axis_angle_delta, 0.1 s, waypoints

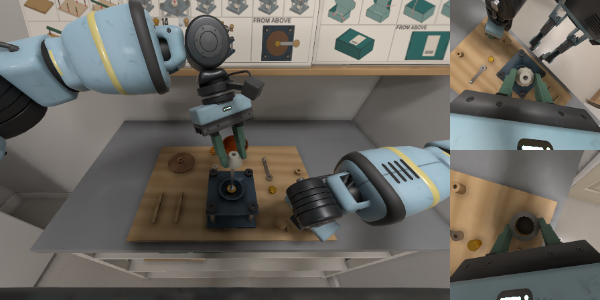R 356 -234 892, 22 -38 -90, -86 -51 0, 55. L 409 -17 1090, -37 -24 -90, -54 84 -1, 36. Base. Head 0 46. Camera 178 0 1350, 70 0 -72, 0 -100 0

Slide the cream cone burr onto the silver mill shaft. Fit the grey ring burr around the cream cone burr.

right position: 0.0 0.0 0.1; rotation: 0.30 0.94 0.14 0.4; gripper: 4.5
left position: 0.0 0.1 -0.8; rotation: 0.19 0.17 0.97 0.2; gripper: 3.3
base: 0.0 0.0 0.0
head: 0.0 -0.1
